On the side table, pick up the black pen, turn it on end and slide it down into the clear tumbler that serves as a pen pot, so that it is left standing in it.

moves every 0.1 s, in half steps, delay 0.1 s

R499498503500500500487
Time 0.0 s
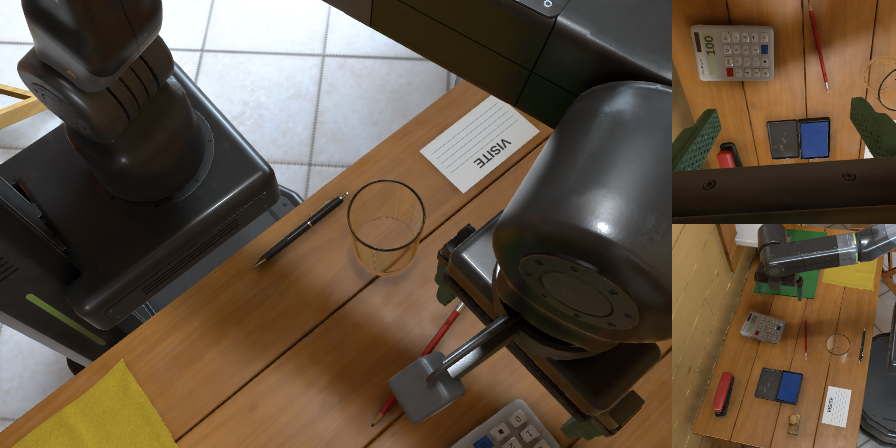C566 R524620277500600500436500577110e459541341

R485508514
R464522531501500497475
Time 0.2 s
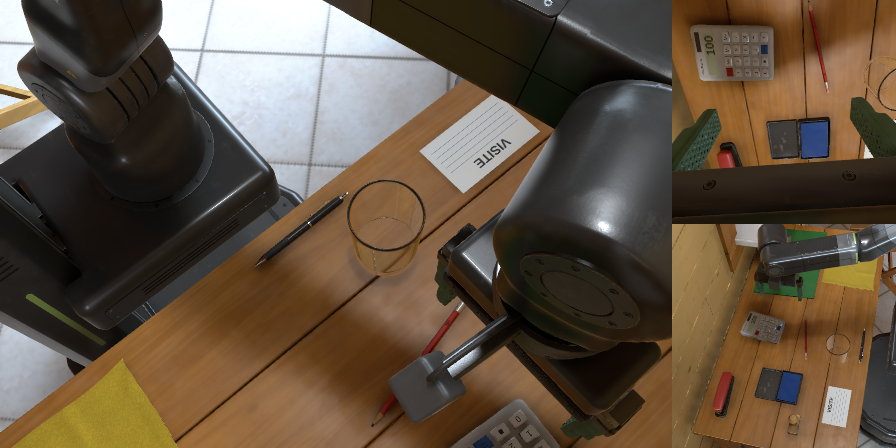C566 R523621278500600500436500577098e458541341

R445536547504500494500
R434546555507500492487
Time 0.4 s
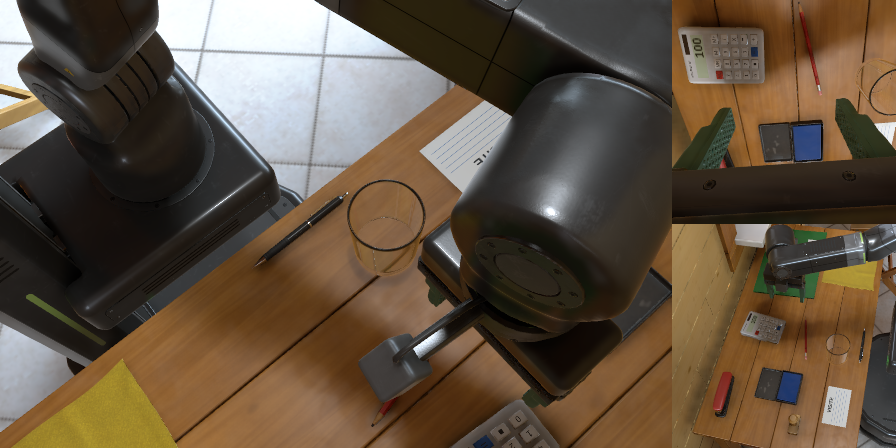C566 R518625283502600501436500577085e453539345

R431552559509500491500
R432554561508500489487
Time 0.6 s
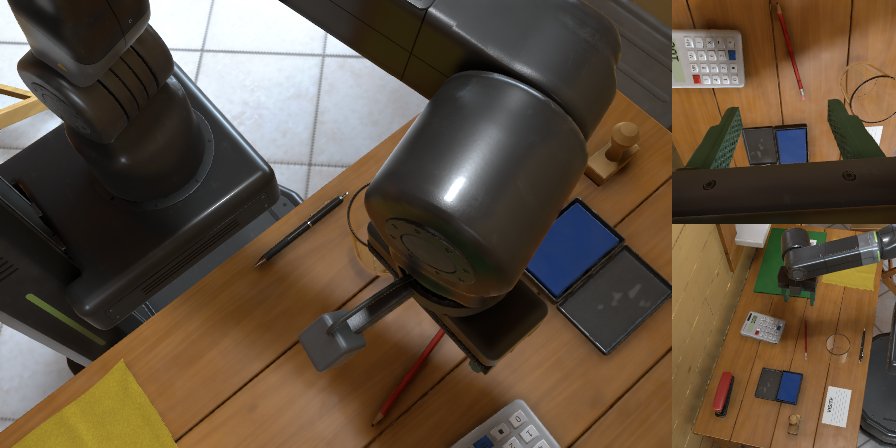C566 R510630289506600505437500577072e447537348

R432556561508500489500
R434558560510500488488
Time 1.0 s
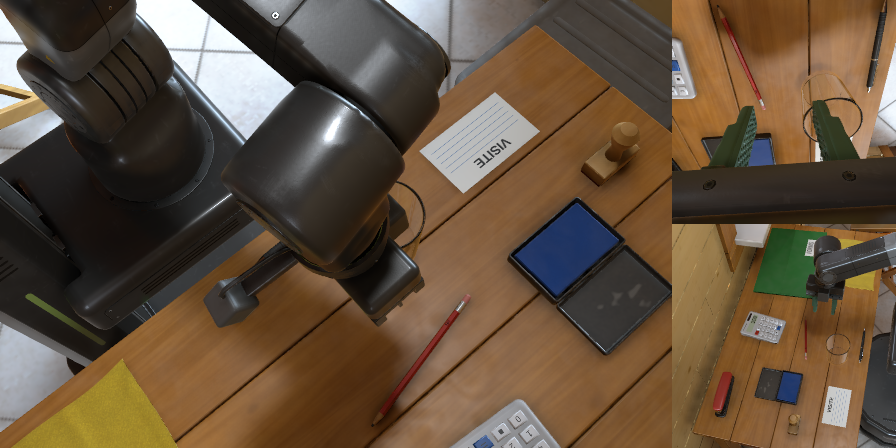C566 R498642301513599511436500577047e439535354

R437562558512500488500
R439564557511500486500
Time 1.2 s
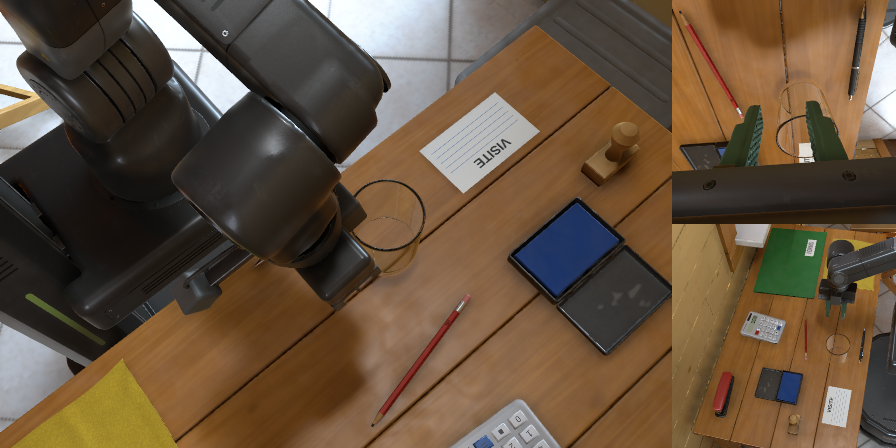C566 R491648307517597514437500577036e435535356

R440566554513500485500
R444568553514500484500
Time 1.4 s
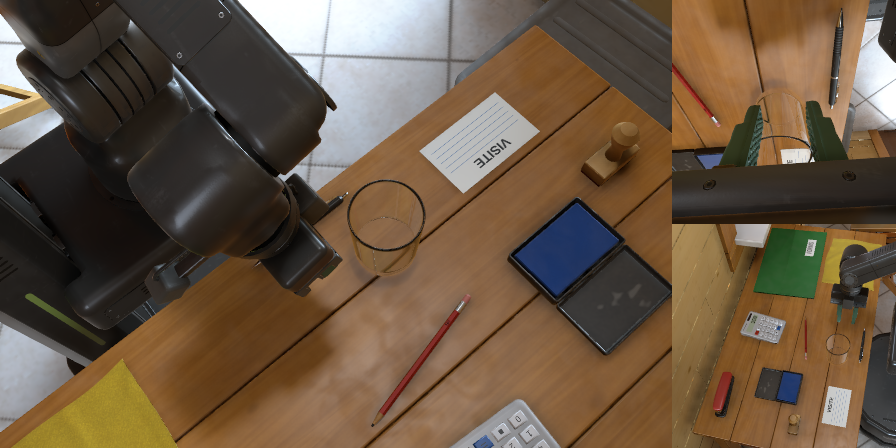C566 R484656313523596518437500577036e433535357

R453568546513500485500
R462566537508498489500
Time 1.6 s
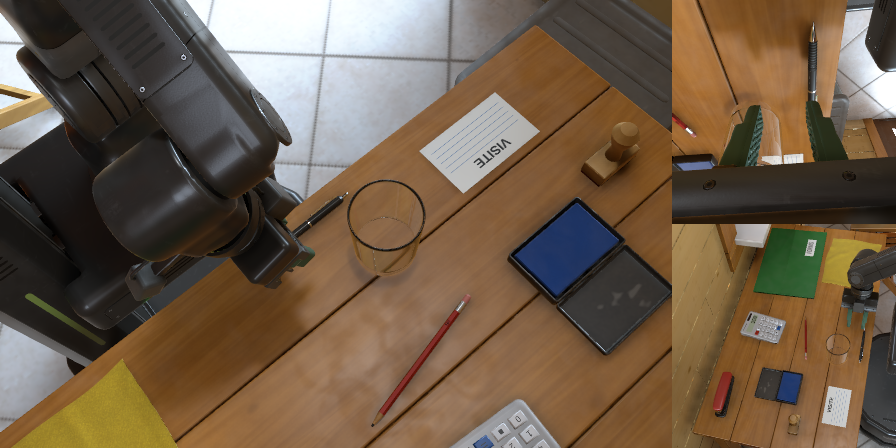C566 R478665320530592524437500577036e435535354

R476554523506498495500
R487538511
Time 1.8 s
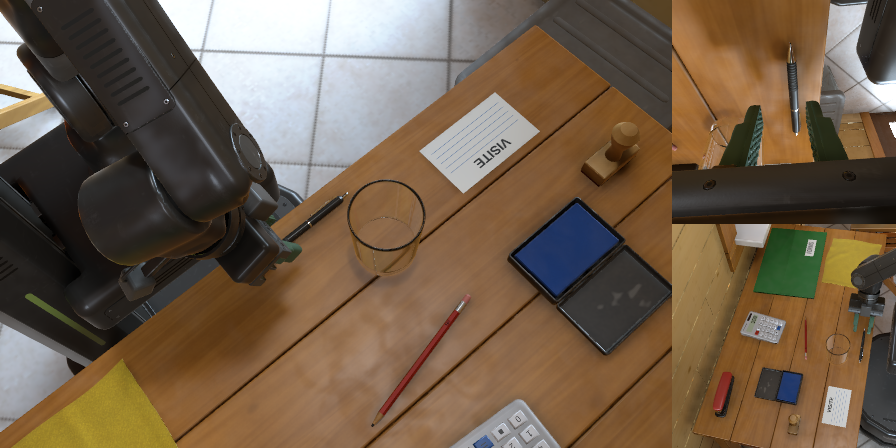C566 R475670322532591526436501577036e437535351

R495520503
hold
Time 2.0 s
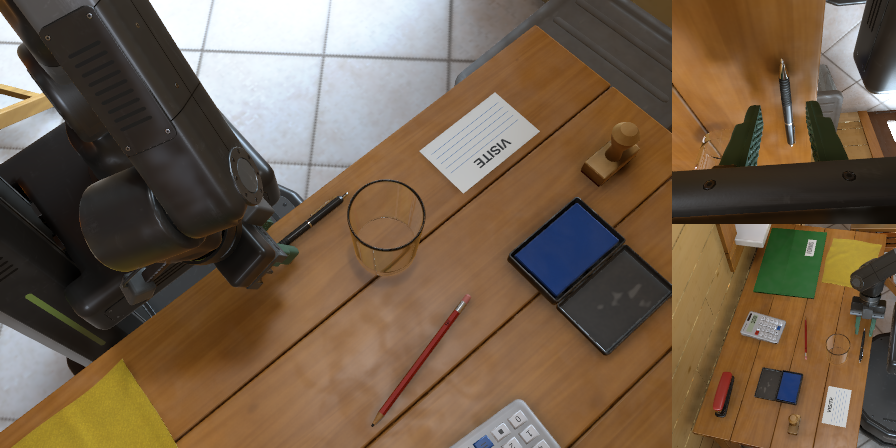C566 R474674323533590527436500577036e441537345

R499500503
hold
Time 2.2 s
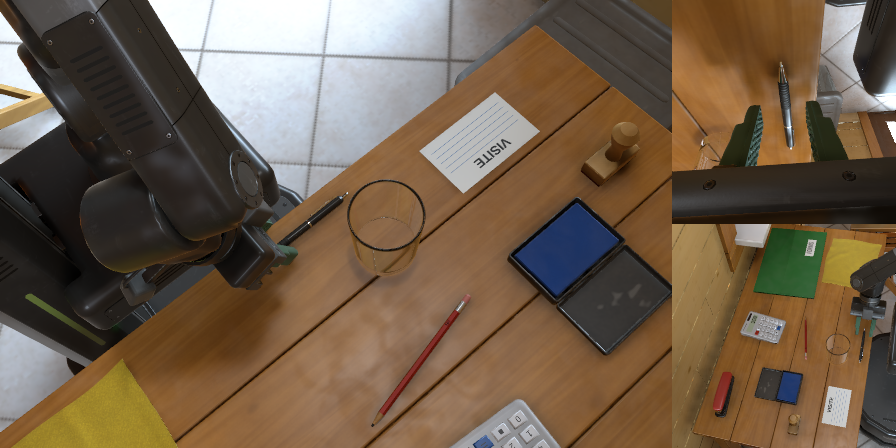C566 R474674323533591527436500577036e441537345

hold
hold
R501512502
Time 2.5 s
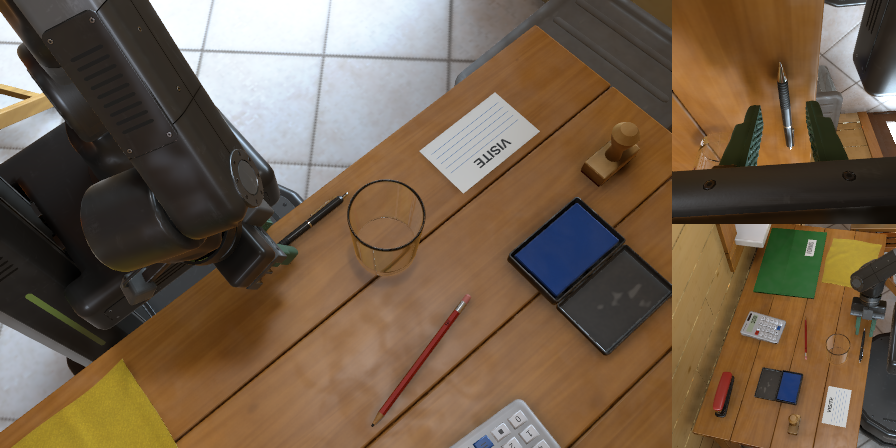C566 R474674323532591527436500577036e441537346

R501524502
R499524503
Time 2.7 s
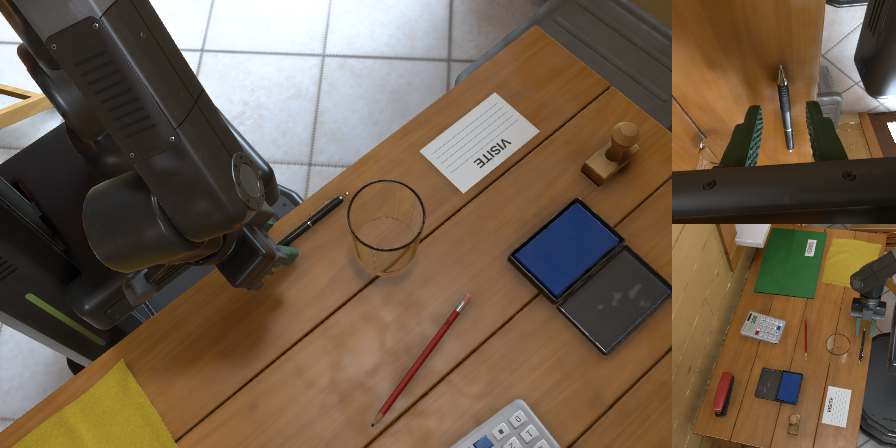C566 R474676323532591527436500577036e442537344

R499514503
R499506503
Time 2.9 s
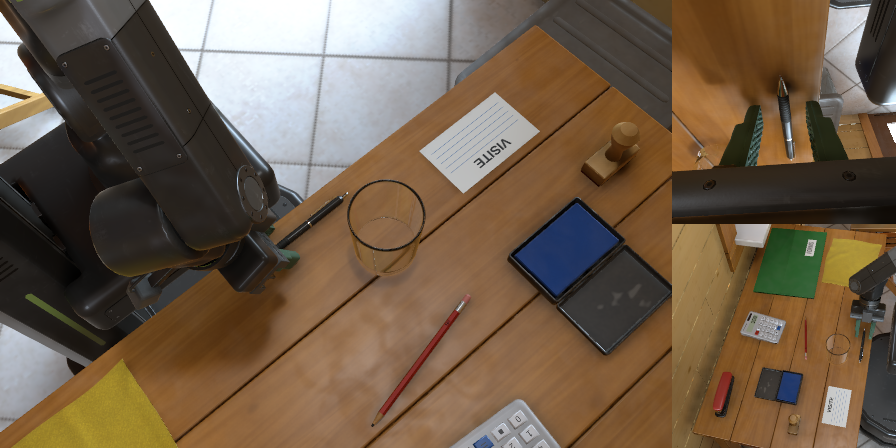C566 R474678323532591527436500577036e445538341

hold
hold
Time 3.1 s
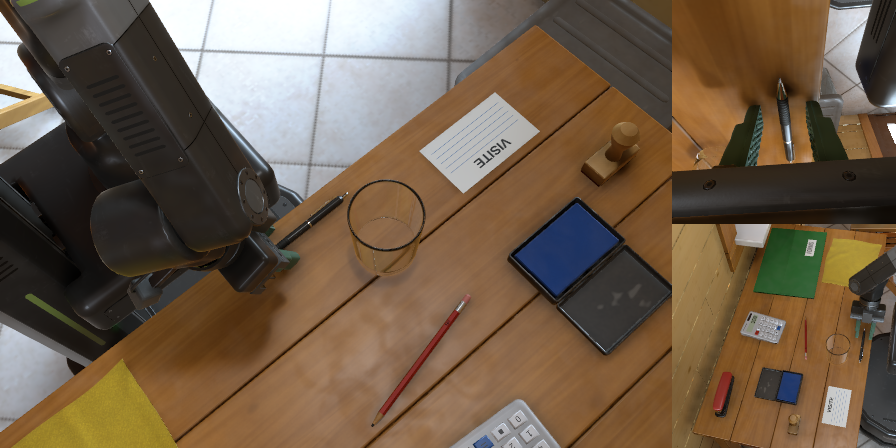C566 R474679323532591527436500577036e445538340

R501500502500500500464
hold
hold
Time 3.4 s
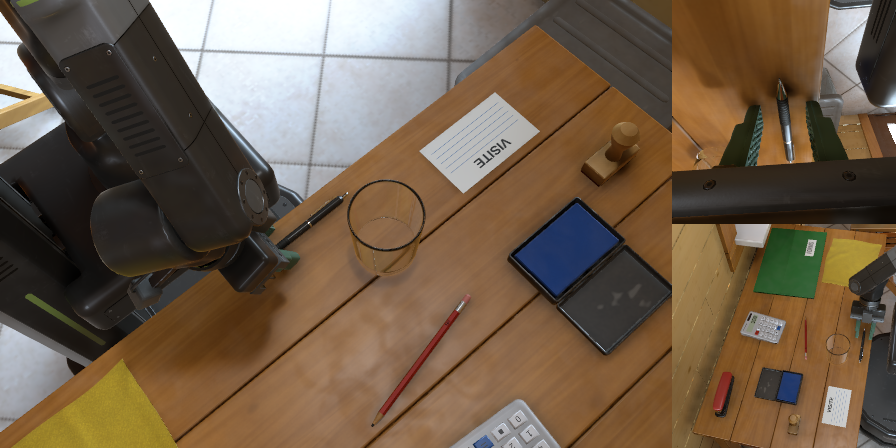C566 R474679323532591527436500577036e446538340

hold
hold
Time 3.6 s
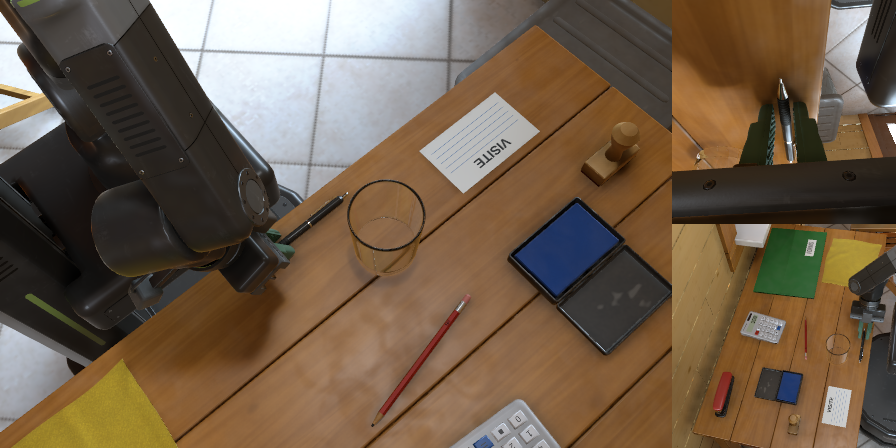C566 R474679323532591527436500577009e446538340

hold
hold
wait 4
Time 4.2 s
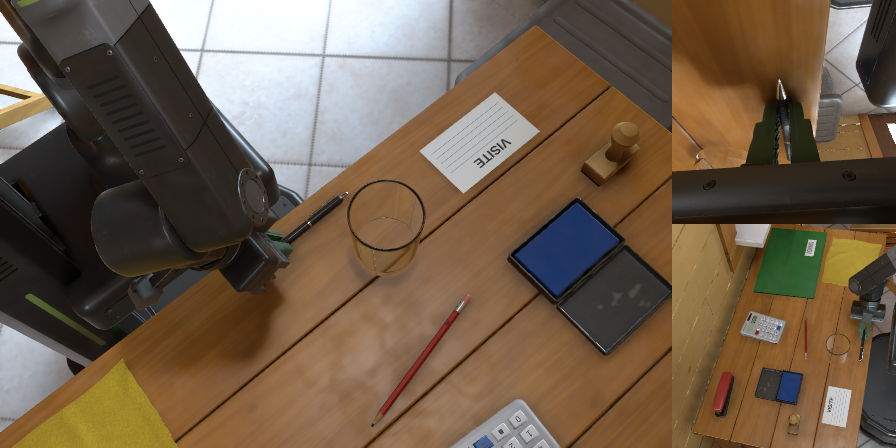C566 R474679323532591527436500577008e446538340

hold
R501466502
R502430504498500501500
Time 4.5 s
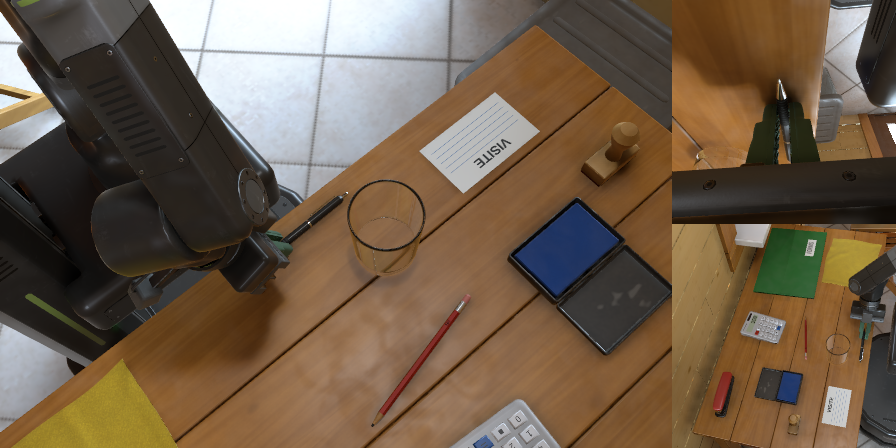C566 R474678323532591528436499577008e446538340

R504414503493500508500
R507414501488502517500
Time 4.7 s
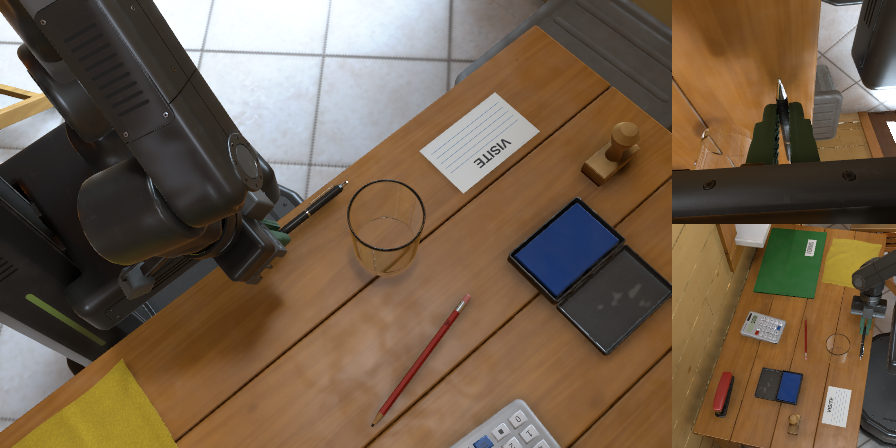C566 R475667323530592525436500577008e434535355

R509424500485502523500
R509438500482502527500
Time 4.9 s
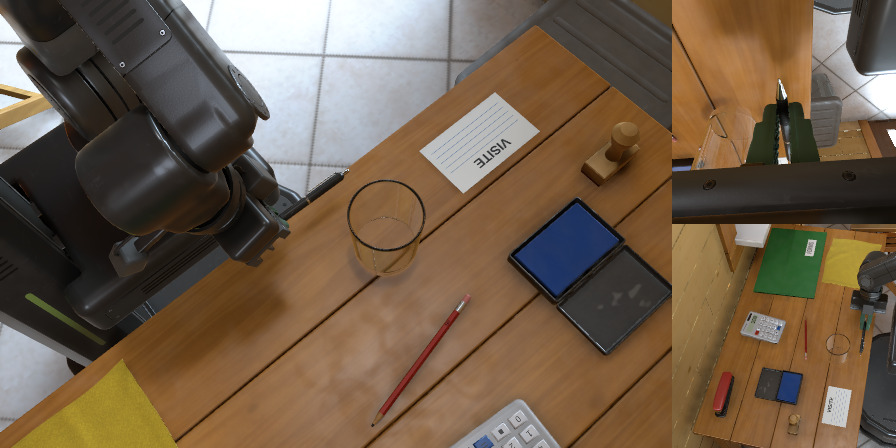C566 R475658323522595520437499578008e425535364

R511446499480504528500
R513450500478504529500
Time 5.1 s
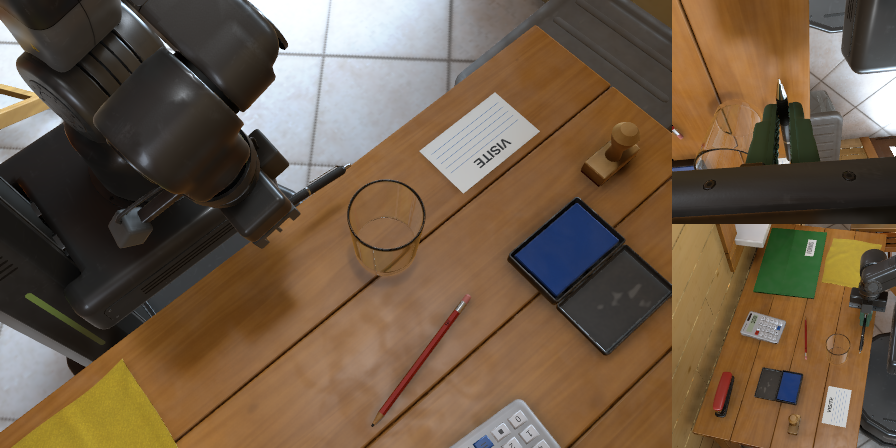C566 R476654323515598514438498578008e422535366

R515452499478504529500
R515456499479504530500
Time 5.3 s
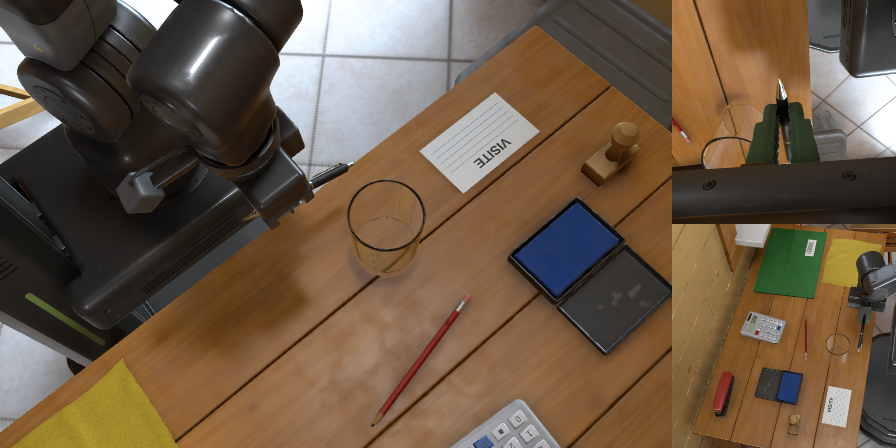C566 R478647323501600504439498579008e417536366

R517460498479504530500
R519462497478504529500
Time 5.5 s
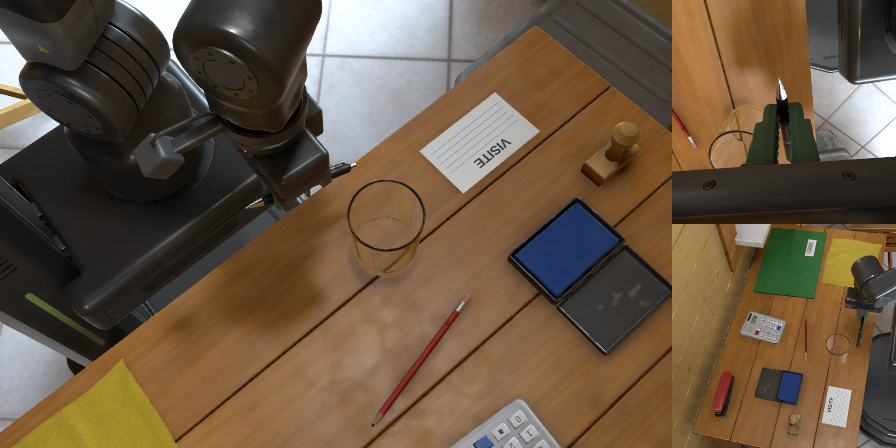C566 R479643322492600498441497580008e417536365

R519464497480504528500
R520466499478504529500
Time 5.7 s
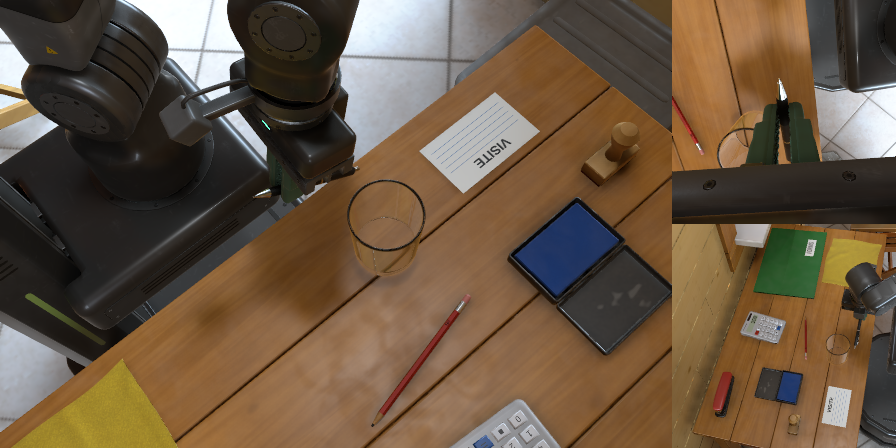C566 R481639322482598490442497581008e420535363

R521470498479504530500
R523474497479504530500
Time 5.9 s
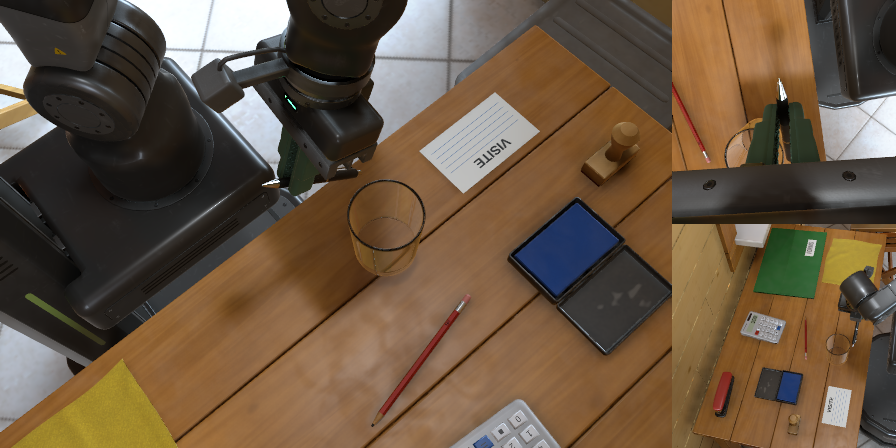C566 R484635322468593481444497583008e428535361

R526478498478504529500
R526480498478504529500
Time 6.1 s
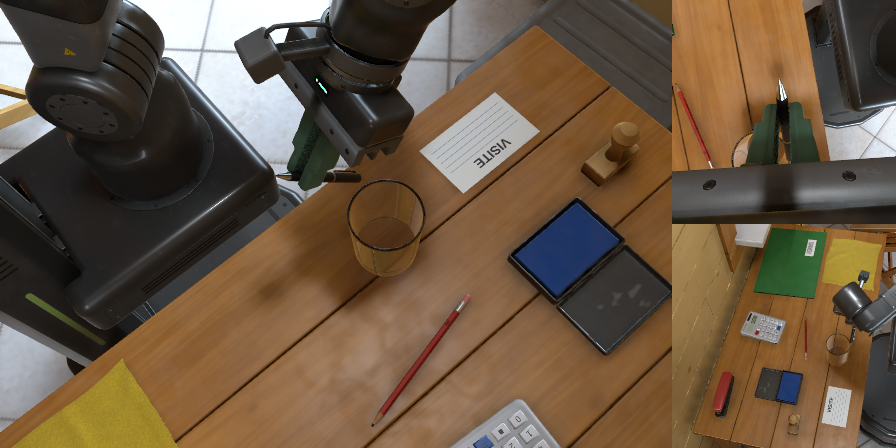C566 R486633321460589476445498584008e432535360

R526482498479504530500
R526484498479504530500
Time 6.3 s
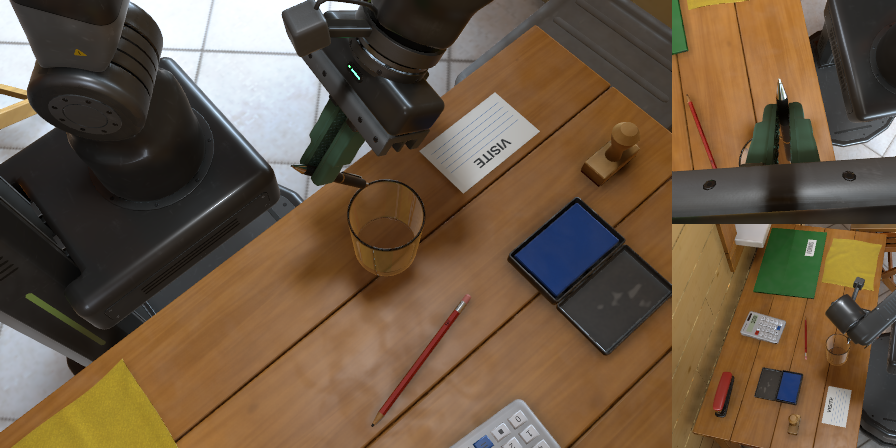C566 R489631321450582470447498585008e440535360

R529488499479504530500
R530490498480504528500
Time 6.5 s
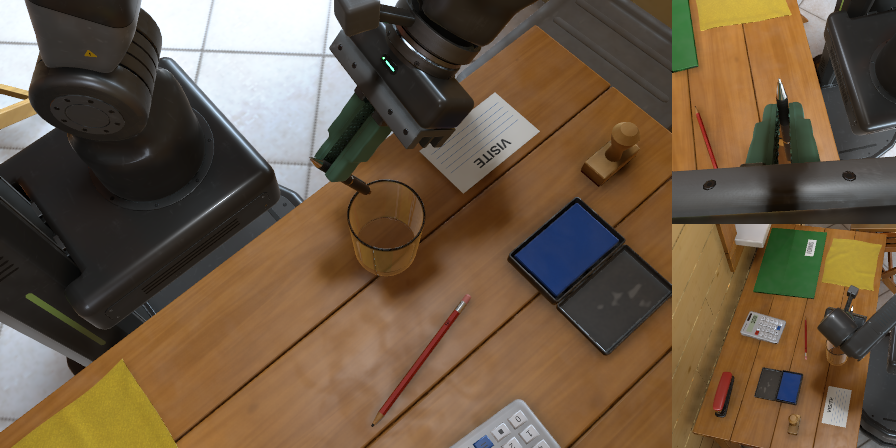C566 R492629321441573465448499586008e449537360

R537494497484504521500
R538498499489502514500
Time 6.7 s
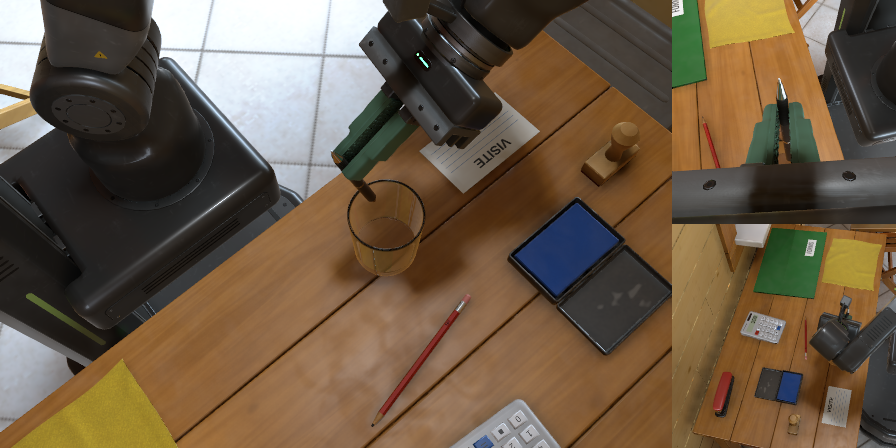C566 R496628320433564461450500586008e459539360

R524500499495500507500
R507500501497500504500
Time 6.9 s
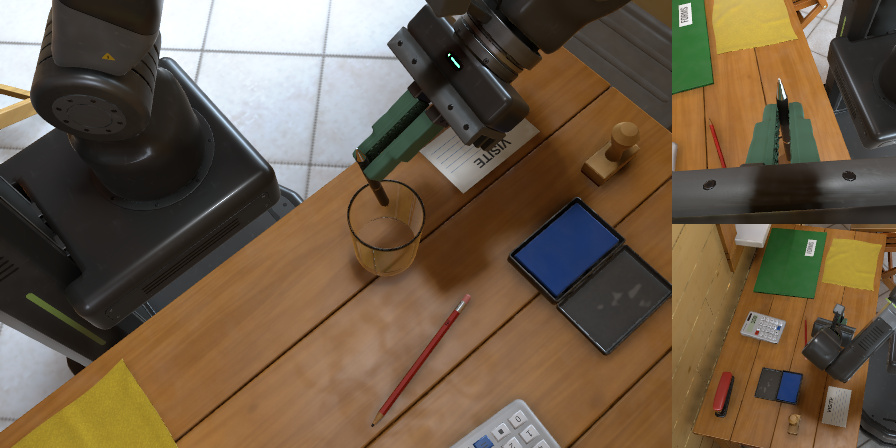C566 R500628320430559460450500587008e466541360

hold
hold
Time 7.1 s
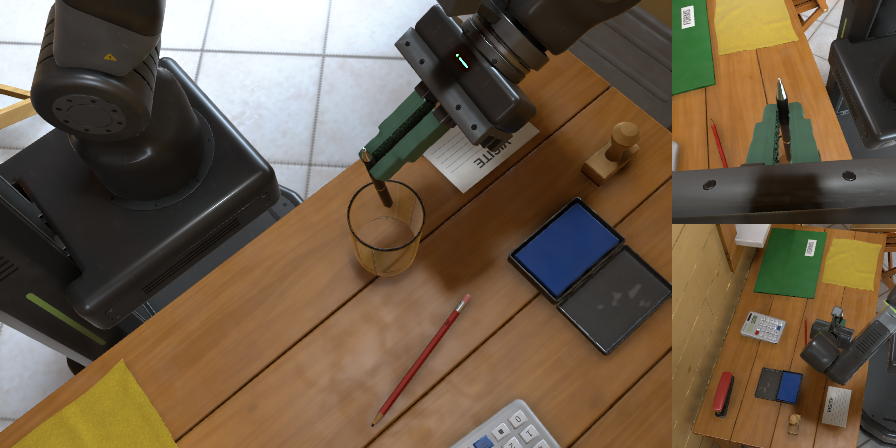C566 R501628320430558459450500587008e468542360

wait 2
R496498500
R495498498
hold
